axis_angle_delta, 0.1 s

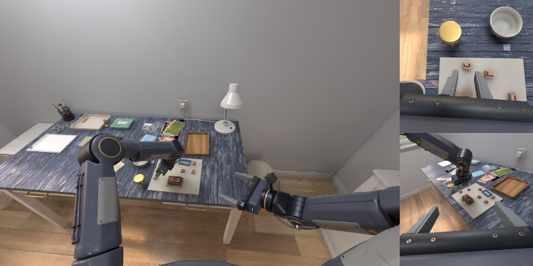R 378 -111 270, 56 76 -33, 79 -61 -6, 110. L 570 225 85, 8 49 -87, 99 -16 0, 31. Camera 58 0 796, 76 1 -65, 1 -100 0

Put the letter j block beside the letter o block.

right position: 0.0 0.0 0.0; rotation: -0.56 -0.75 -0.36 0.1
left position: 0.6 2.9 -2.1; rotation: 0.16 0.00 -0.99 1.5
